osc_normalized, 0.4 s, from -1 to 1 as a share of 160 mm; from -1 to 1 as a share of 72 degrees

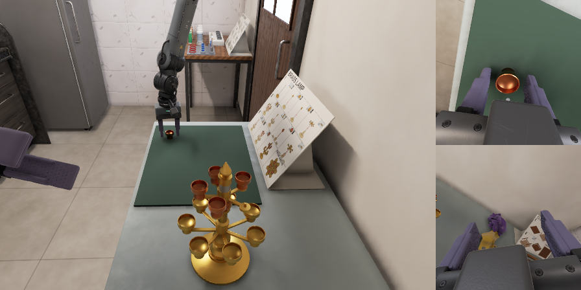R 398 -170 430, 89 42 -17, 38 -48 79, 94. L 10 448 35, 0 0 -100, 71 70 0, 52. Base. Camera 651 -263 597, -42 72 -55, 85 52 3

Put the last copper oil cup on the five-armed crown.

[0.000, 0.000, 0.000, 0.000, 0.000, 0.000, -1.00, 0.002, 0.001, -0.002, 0.000, 0.000, 0.000, 0.51, 0.000, 0.000, 0.000]
